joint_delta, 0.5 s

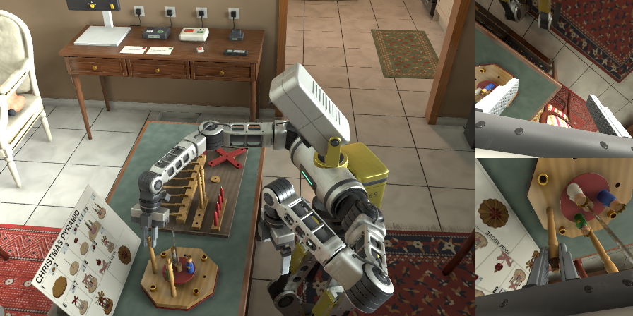R joints 93 21 -97 59 102 -67 -22, 613 -90 971, 19 29 -94, -85 53 0, 16. L joints 117 60 -80 122 -60 110 -112, 311 230 1150, 0 0 -100, 0 100 0, 110. Torso joints 421. Base. Camera 657 1003 2097, -24 -76 -60, -95 32 -2

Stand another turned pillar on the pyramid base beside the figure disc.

R499501500501499501501516 B500500500
